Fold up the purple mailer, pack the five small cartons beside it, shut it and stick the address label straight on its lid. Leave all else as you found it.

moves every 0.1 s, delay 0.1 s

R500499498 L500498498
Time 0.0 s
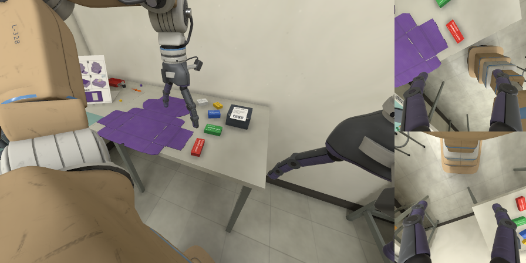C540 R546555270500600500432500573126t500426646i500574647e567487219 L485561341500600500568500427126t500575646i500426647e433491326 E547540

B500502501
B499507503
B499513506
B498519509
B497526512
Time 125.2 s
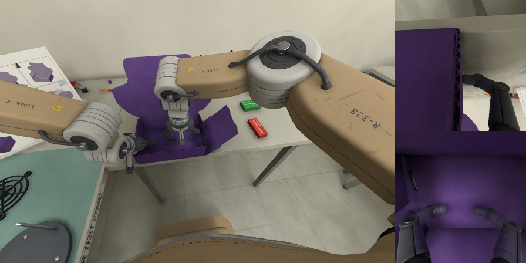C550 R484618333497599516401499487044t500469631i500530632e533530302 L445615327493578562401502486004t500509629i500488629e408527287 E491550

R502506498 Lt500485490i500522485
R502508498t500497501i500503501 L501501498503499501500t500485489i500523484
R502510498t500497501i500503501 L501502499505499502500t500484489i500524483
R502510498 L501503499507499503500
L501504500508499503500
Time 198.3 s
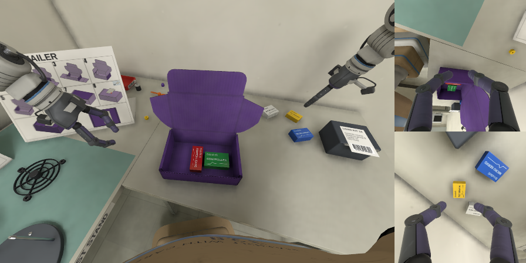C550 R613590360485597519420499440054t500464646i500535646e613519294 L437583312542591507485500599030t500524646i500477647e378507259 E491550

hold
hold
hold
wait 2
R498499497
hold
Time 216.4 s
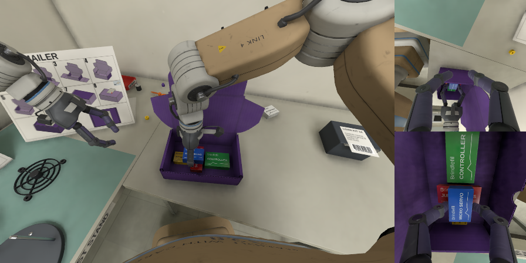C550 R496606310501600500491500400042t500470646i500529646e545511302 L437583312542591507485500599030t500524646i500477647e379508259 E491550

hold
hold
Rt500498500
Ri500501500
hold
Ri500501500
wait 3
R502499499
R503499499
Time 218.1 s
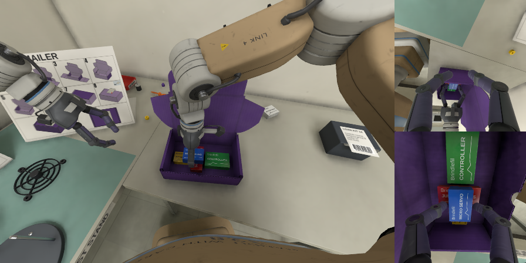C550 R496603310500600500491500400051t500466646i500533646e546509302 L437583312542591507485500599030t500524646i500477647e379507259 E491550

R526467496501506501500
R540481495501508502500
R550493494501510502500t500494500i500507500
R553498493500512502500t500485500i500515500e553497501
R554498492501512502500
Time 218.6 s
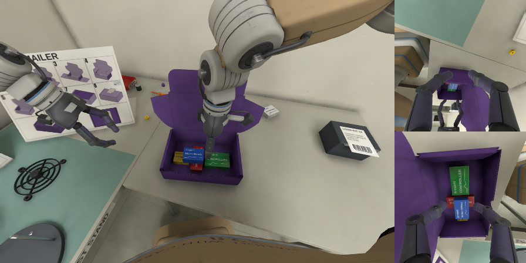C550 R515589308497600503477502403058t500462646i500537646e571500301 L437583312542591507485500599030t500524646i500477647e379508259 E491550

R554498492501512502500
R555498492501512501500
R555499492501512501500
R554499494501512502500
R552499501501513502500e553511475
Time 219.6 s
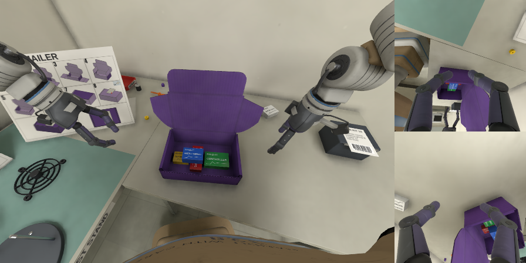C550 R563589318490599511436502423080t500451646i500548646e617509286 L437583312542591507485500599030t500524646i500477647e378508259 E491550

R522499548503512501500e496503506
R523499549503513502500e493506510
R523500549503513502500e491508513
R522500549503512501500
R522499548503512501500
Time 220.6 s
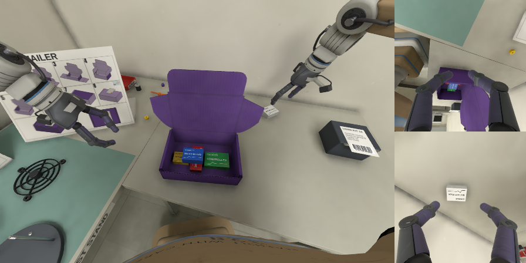C551 R586590367489597520410499457080t500451646i500548646e604514298 L437583312542591507485500599030t500524646i500477647e378507259 E491550

hold
hold
hold
hold
hold
R499499499
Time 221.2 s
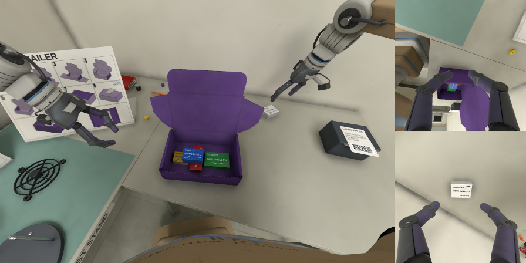C550 R586590368489597522410500457080t500451646i500548646e604514298 L437583312542591507485500599030t500524646i500477647e378507259 E491550

R498499499
hold
hold
hold
R497517501i500501500
R494536504
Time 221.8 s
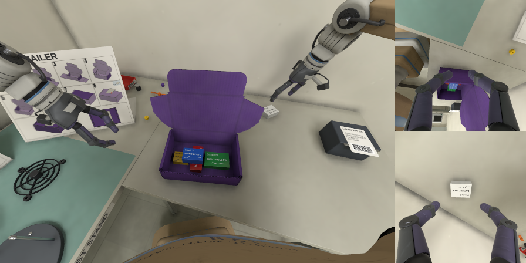C550 R586590368489597522410500457081t500451646i500548646e603516299 L437583312542591507485500599030t500524646i500477647e378508259 E491550

R494543506
R495540505
R497532504
R498523503
R499512501
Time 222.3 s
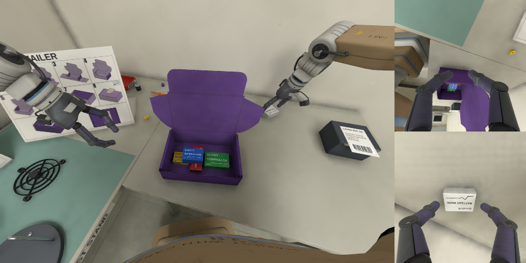C551 R583610371489597521410500457081t500451646i500549646e601526303 L437583312542591507485500599030t500524646i500477647e378507259 E491550

R499502499
hold
Rt500506500i500494500
Rt500512500i500488500
Ri500488500
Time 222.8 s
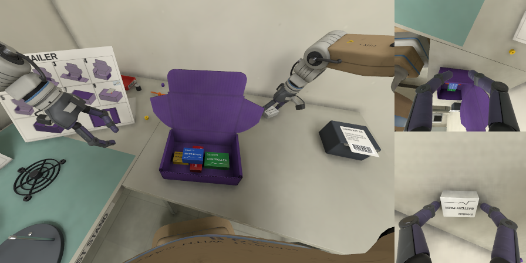C550 R583613372489597522410500457075t500454646i500546646e600528304 L437583312542591507485500599030t500524646i500477647e378508259 E491550

Rt500510500i500488500
Rt500502500i500495500
Rt500508499i500486498
Rt500514497i500478495
Rt500515497i500477495
R500496498t500517497i500475495
R501479496t500517497
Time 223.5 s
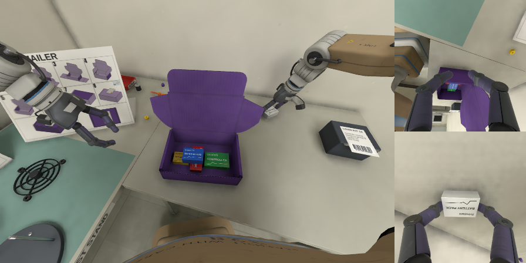C550 R583613372489597522410500457059t500462646i500538646e601528304 L437583312542591507485500599030t500524646i500477647e378507259 E491550

R502461494
R502451493
R502454492
R501469495
hold
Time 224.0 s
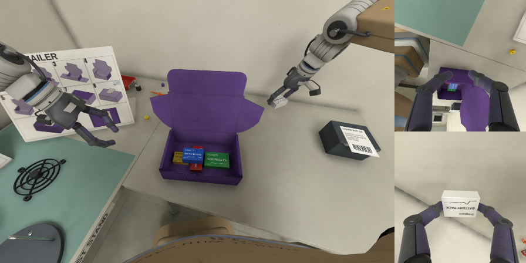C550 R584594369489597522410500457059t500462646i500538646e603517300 L437583312542591507485500599030t500524646i500477647e378508259 E491550

hold
hold
R490491481500496499500
R480484464500492499500
R478486453500489500500
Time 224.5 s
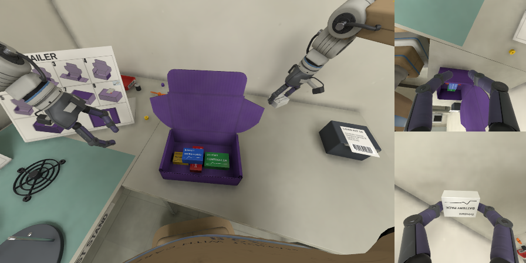C551 R580590362489597522412501452059t500462646i500538646e608515296 L437583311542591507485500599030t500524646i500477647e378507259 E491550

R480494451499487501500
R481498450499486501500
R480498449499485500500
R480498449499485500500e513498486
R481498449499485500500
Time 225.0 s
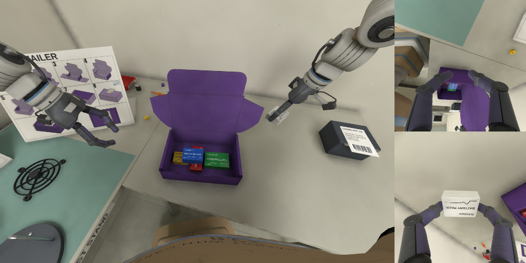C550 R570589336484597519427501431059t500462646i500538646e619515286 L437583312542591507485500599030t500524646i500477647e378508259 E491550

R481498449498486501500
R480498448498485501500
R480497449499485500500
R479497452499485500500
R469499463499484500500e486488510
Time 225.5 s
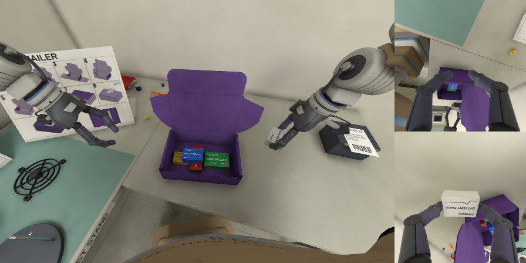C550 R559589310480597514448501415059t500462646i500538646e623514282 L437583312542591507485500599030t500524646i500477647e378508259 E491550

R458499478498484500500e471482523
R451499493498485501500e460484529
R448500501499485501500
R447500504500485501500
R446501505500485501500
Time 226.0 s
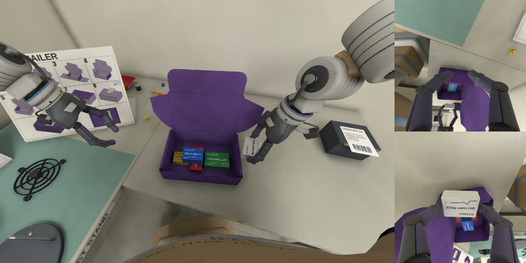C550 R537589305478597507471500404059t500462646i500538646e607507293 L437583312542591507485500599030t500524646i500477647e378508259 E491550

R448505505500486501500
R453511504500487501500
R468525503500492501500e466515516
R484537501e479522514
R495534499
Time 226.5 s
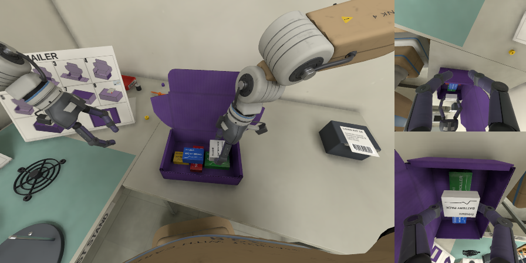C550 R514600308477597501491499400059t500462646i500538646e581512306 L437583312542591507485500599030t500524646i500477647e379507259 E491550

R499525499t500513498i500481497
R500514499t500504499i500493499
Rt500499500i500501500
Rt500497500i500503500
Rt500495500i500504500
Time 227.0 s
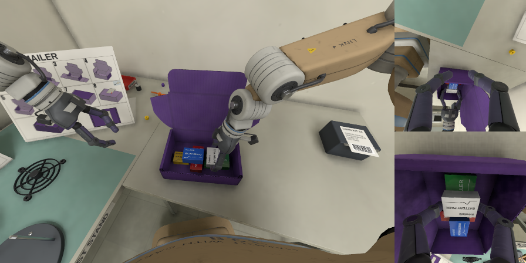C550 R513607308476597502491500400063t500460646i500540646e579517308 L437583312542591507485500599030t500524646i500477647e379508259 E491550

hold
Rt500498500
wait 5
R501499499
R502499499
hold
hold
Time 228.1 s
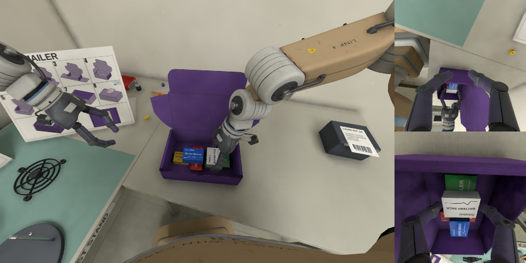C550 R514608308476597502491500400070t500457646i500543646e580517308 L437583312542591507485500599030t500524646i500477647e379508259 E491550

hold
R502478499
R504458499
R507450497500499500500
R510452495500498500500
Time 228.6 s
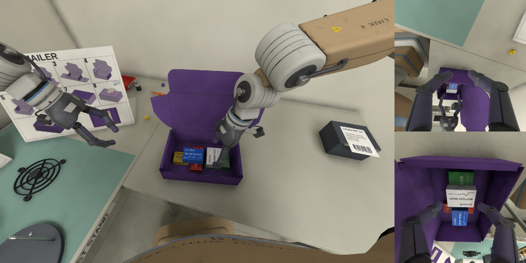C550 R515594308476597502492500400070t500457646i500543646e584509304 L437583312542591507485500599030t500524646i500477647e379508259 E491550

R519457490500495502500e528478481
R528463484499491504500t500506500i500494500e540485477
R534467481499489504500t500512500i500488500
R535469480499489504500t500512500i500488500
R534469480499490504500t500512500i500488500
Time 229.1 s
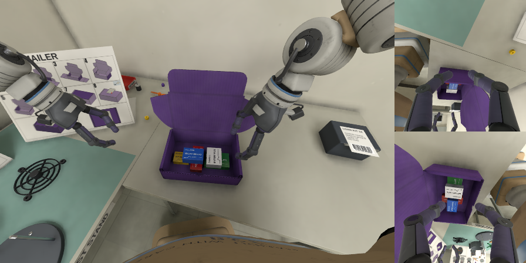C550 R529574300470595498506500400050t500467646i500534647e604501292 L437583312542591507485500599030t500524646i500477647e378508259 E491550

R532471481499490504500t500501500i500498500
R520482487499493502500t500505499i500492498
Rt500504500i500495500
hold
Rt500500501i500500501
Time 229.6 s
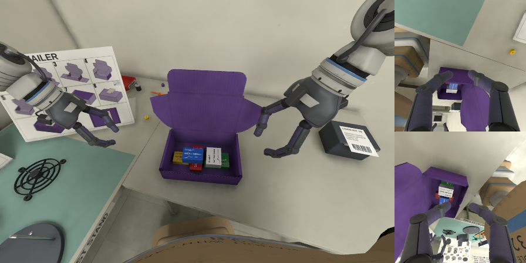C550 R538567295467594495516500401034t500474646i500525646e615503284 L437583312542591507485500599030t500524646i500477647e378508260 E491550

Rt500506499i500491498
Rt500501500i500499500
Rt500506499i500492498
Rt500499501i500503501
hold
Ri500504501
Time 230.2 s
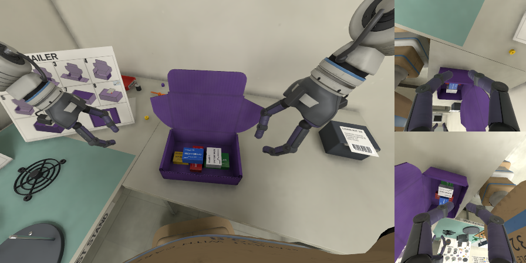C550 R538567295467594494516500401027t500478646i500521646e615503284 L437583312542591507485500599030t500524646i500477647e378508259 E491550

hold
hold
B498501496
B490504482
B480508464
B473512451
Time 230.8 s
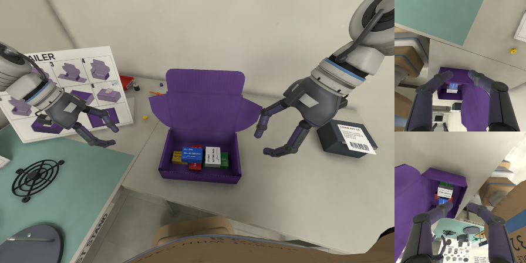C551 R538567295467594494516499401029t500477646i500523646e616502279 L437583311542591506485500599030t500524646i500477647e379507258 E491550

B469514444
B469513443
B473511450
B482508467
B491504484
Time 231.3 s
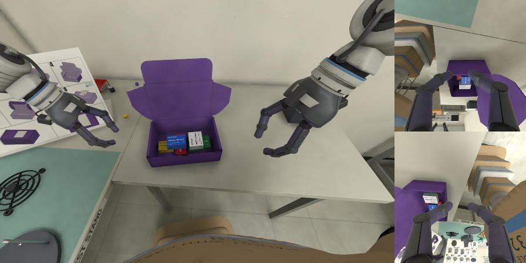C550 R538567296467594495516500401029t500477646i500523646e615503283 L437583312542591507485500599030t500524646i500477647e378508261 E491550

hold
hold
hold
hold
hold
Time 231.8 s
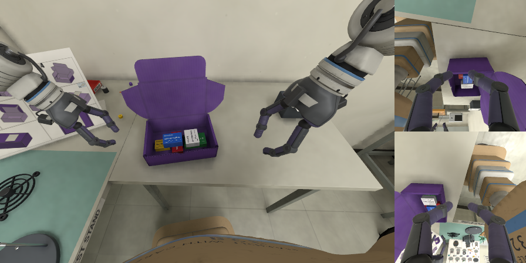C550 R538567295467594494516499401029t500477646i500523646e615503284 L437583312542591507485500599030t500524646i500477647e378508259 E491550

hold
hold
R501498512493512505500 L498497502500500499500t500497499i500504499
R502497525485523510500 L497495505501500497500t500491497i500512496
R503497530483527512500 L497495507501500496500t500496499i500506499
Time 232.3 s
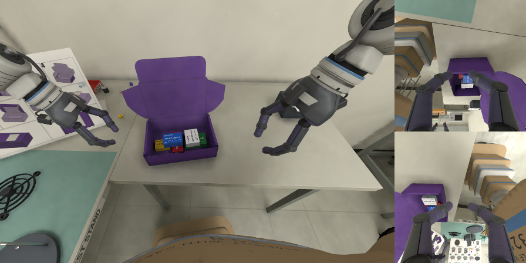C550 R538566299462592492504493400029t500477646i500523646e618507284 L436582313543590507485500599026t500522646i500479646e378508259 E491550

R503497530482529512500 L496494507501500496500t500492497i500512496
R502497529483529512500 L495494506501500497500t500503502i500495502
R502497529483529512500 L495494506501500497500
R502498528483528512500 L496495506500500496500
R502497529483528513500 L496495506500500496500
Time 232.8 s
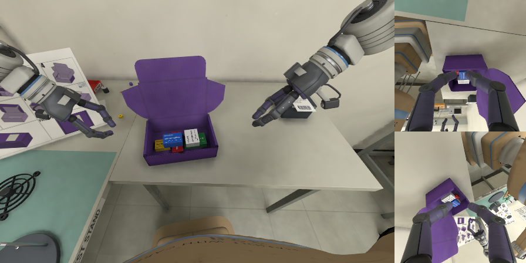C550 R538565315437577490460457419029t500477646i500523646e624519283 L434580317549587508485500599021t500520646i500482646e377509259 E491550

R501497528484528512500 L496495506501500497500
R500497527483529512500e508514494 L496495506501500497500
R497495525482528513500 L496495506501500496500
R495493523481526513500 L496495506500500496500
R492492520478522513500 L496494506500500496500
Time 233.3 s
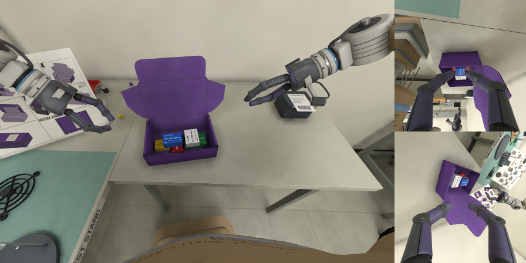C550 R537563331420559504443425466029t500477646i500523646e628527281 L432578321555583509485500599023t500520646i500480646e377511259 E491550

R490491518475519514500 L495494507501500497500
R487490516473516515500 L495495507501500497500
R486489515473516515500 L496495506501500496500
R485489514473516515500 L496495506501500496500
R484489513473517515500 L496495506501500497500
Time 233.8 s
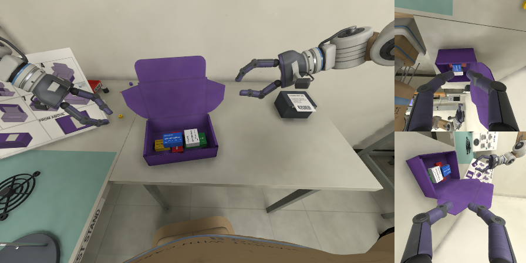C550 R531558341409541509463411525029t500477646i500523646e626533284 L430575325560579509485500599023t500520646i500480646e377512260 E491550

R484489513473516515500 L496495506500500497500
R484488513473516516500e496509507 L496494506500500496500
R483489512472517516500e496509507 L496494506501500496500
R481491511474516514500 L496495506501500497500
R474492511480512511500 L496495506501500497500
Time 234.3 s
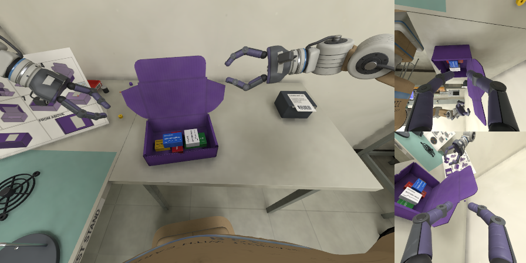C550 R522552349405523521500432573030t500477646i500523646e624537287 L428572329565575510485500599023t500520646i500480646e378512262 E491550

R465494512487508508500 L496495507501500496500
R461497510494504504500 L496495506501500496500
R463500507 L496495505500500497500
R477500502 L498496503500499498500
hold
